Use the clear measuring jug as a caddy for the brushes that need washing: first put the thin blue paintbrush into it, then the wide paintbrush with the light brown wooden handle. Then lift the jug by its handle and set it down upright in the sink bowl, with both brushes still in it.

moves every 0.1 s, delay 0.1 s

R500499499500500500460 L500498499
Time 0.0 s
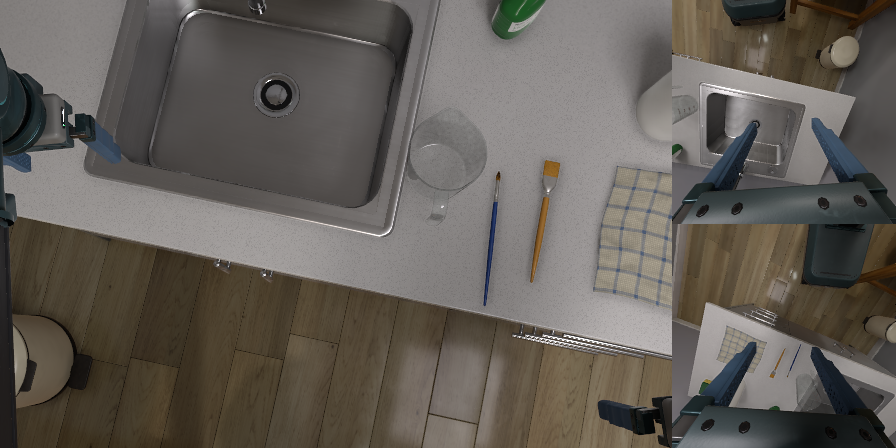C582 R575691233500600500400500491080e566628209 L430691295500600501400500490080e433628269

R498498502502500500460 L504498500500499498500
R496498506506501500460 L510498502499497495500
R493497511511502499500 L518497506498494490500
R491495516516503499467 L526495509497492486500
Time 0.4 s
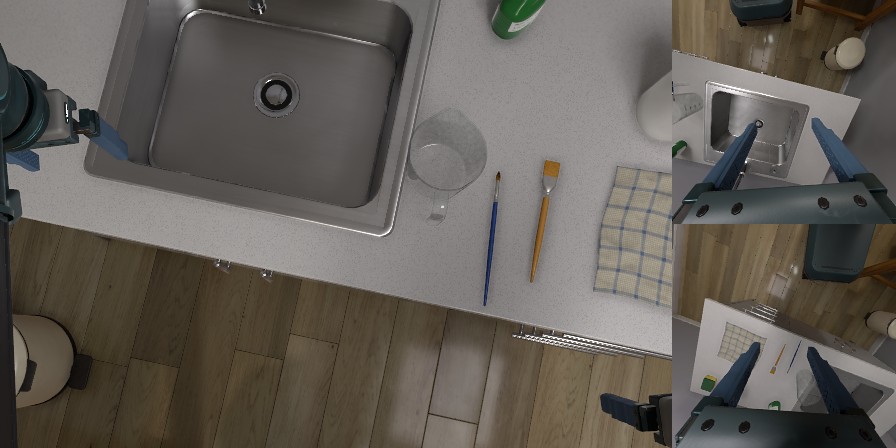C582 R574691236501600509400501492054e564628206 L435691297508600499401508486080e432628272

R488492519518503499500 L531493510496490484500
R488489520519503499500 L534491510496490484500
R488487522519503499500 L535489511497489484500
R487484523518503499500 L536487512497489485500
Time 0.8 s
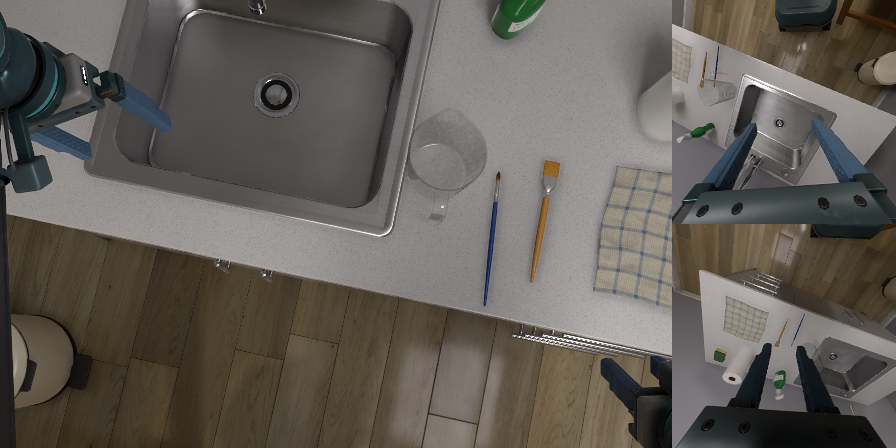C582 R569687245503594535400504498036e559628199 L449688302531595497409529470080e432628278

R486482524518504499500 L538486513496488485500
R485479525519504500500 L539484514496488485500
R485477526519504500500 L540483514496487486500
R485475527519504500500 L541483515496487487500
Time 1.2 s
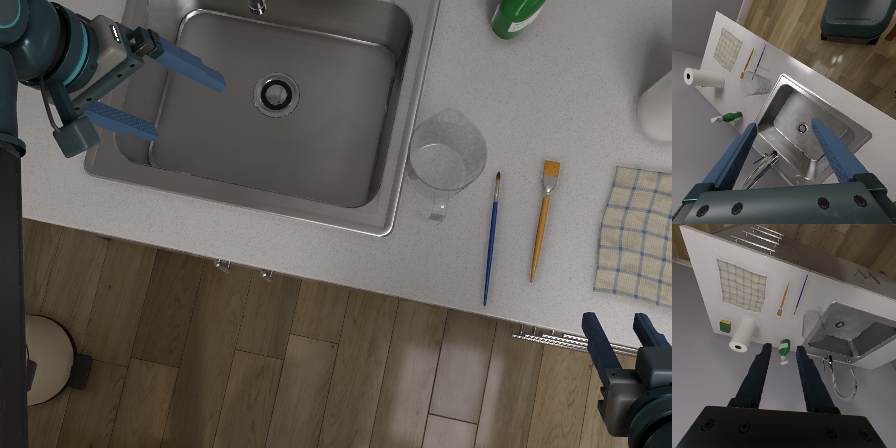C582 R563679256507581558400505505036e552628195 L465682308551586499424544453080e436628283

R483473528519504500500 L543482516495487487500
R483471529519503500500 L544482516495486487500
R484471528517503500500 L541483515496486488500
R486473525516503501500 L538484513496488490500
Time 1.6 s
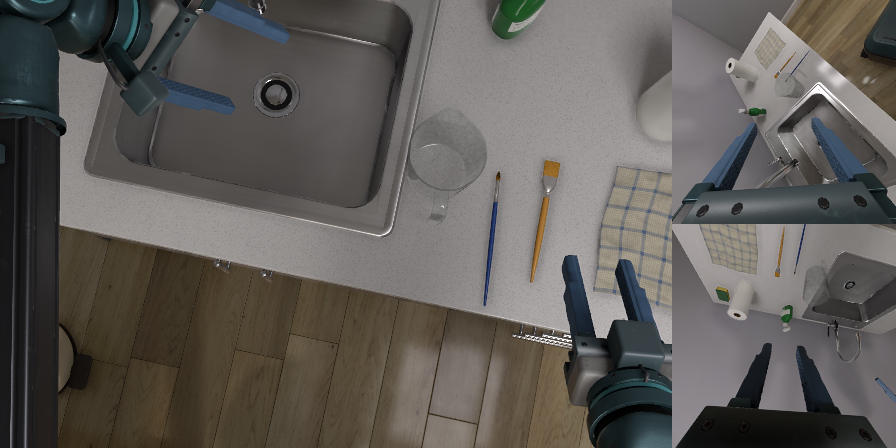C582 R556668269510564576401503511036e545628196 L483676315565576505444552436080e444628286

R489477519512502501500 L529487511497491492500
R493484512508501500500 L519491507498494495500
R495490506505501500500 L510494503499497497500
hold
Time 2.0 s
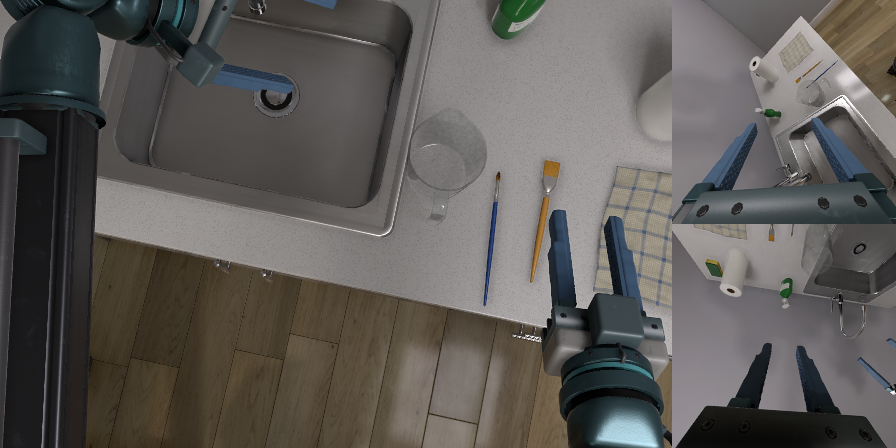C582 R552662275512553584401500514036e542628197 L493672319570570509455554429080e449628288

hold
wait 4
R501498498
hold
hold
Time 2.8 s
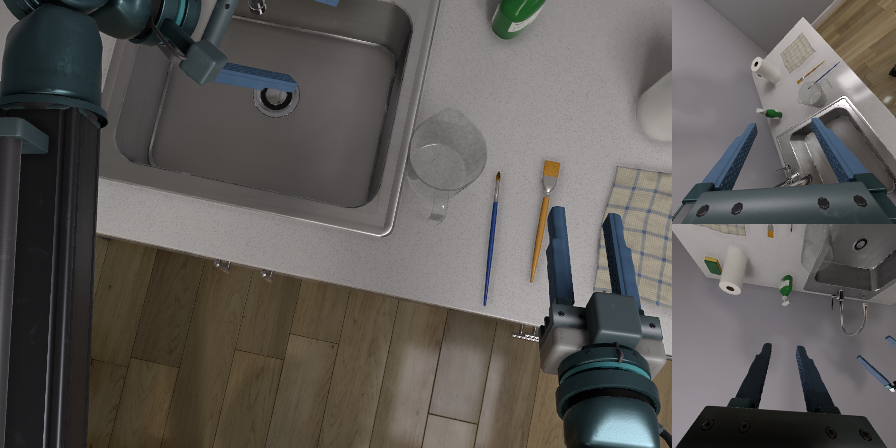C582 R552661275512553584401500514036e542628197 L493672319571570509455554429080e449628288

hold
R499499499
R499501499 L500501499
R500505498e500506500 L500504499e500506500
R500508498e501510500 L500508499e500510499
R500511499e500513501 L500511498e500513499
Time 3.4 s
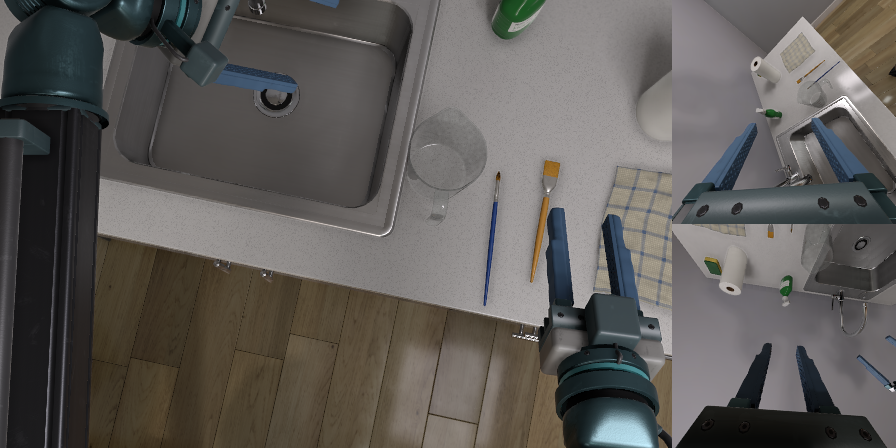C582 R552663275512553584401500514036e542630197 L493674319571570509455554429080e449630288

R500515499e500516501 L500514498e500516499
R500518499e500519501 L500518499e500519500
R500521499e500521501 L500521499e501521500
R500523499e500522502 L500523499e501522500
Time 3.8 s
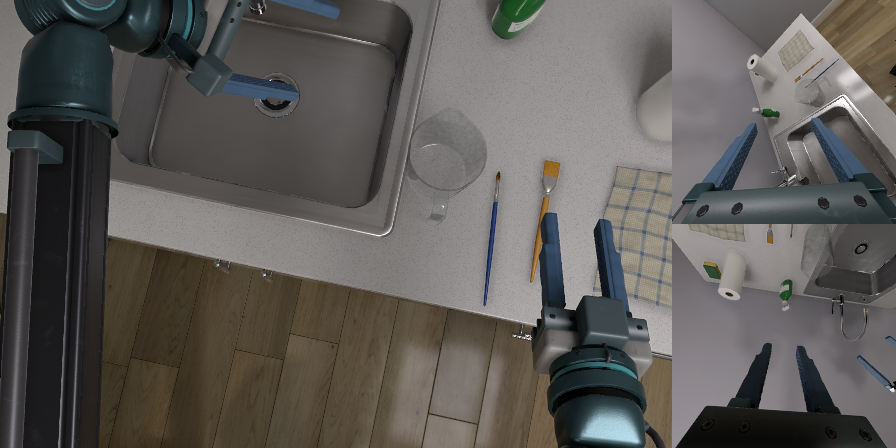C582 R552670275512553584401500514036e542638197 L493681319571570509455554429080e449638288

R500526499e500523503 L499526499e502523500
R500527499e500522503 L499527499e503522500
R499526499e500522502 L500526499e502522500
R499523499e500522501 L500523499e501522500
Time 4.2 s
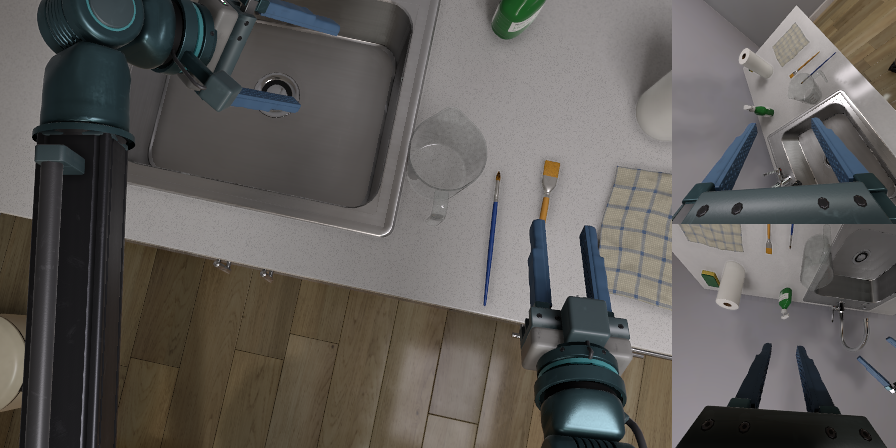C582 R552681275512554583401500514036e542648198 L493692319569572509454553429080e450648288

R500523498e500522501 L500524499e500522500
R500523498e501522500 L499524499e500522500
R500525499e500522502 L500525499e501522500
R500525499e500522502 L499524499e501522500
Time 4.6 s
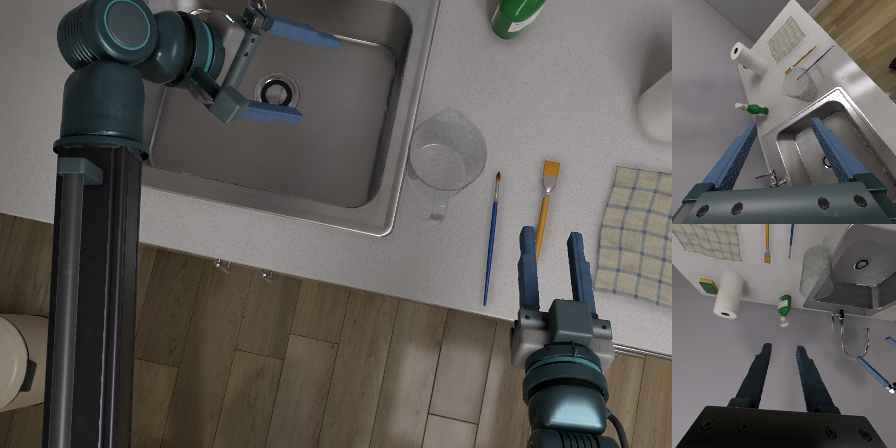C582 R552691275512554583401500514036e542658197 L493702319569572509454553429080e450658288

R500524499e500522501 L500524499e501522500
R500524499e500522501 L500524499e500522500
R500524499e500522501 L500524499e501522500
R499523499e500522500 L499523499e500522500
